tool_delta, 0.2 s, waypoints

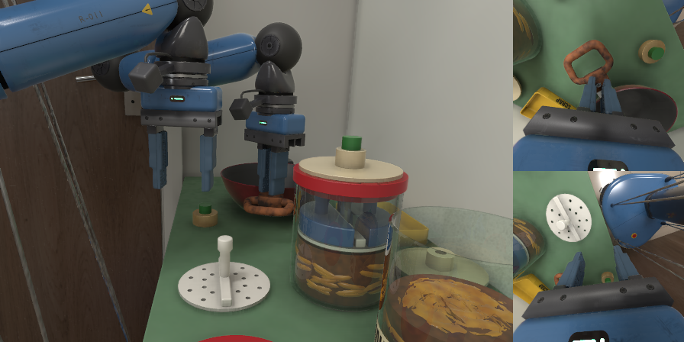R -94 129 496, 0 100 0, -100 0 8, 54. L 31 169 623, 0 100 0, -67 0 75, 14. Base. Camera 252, 1 23 97, 100 -3 0

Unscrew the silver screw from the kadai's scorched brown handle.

R500500500500500500500 L501500500500500551500 B500500500
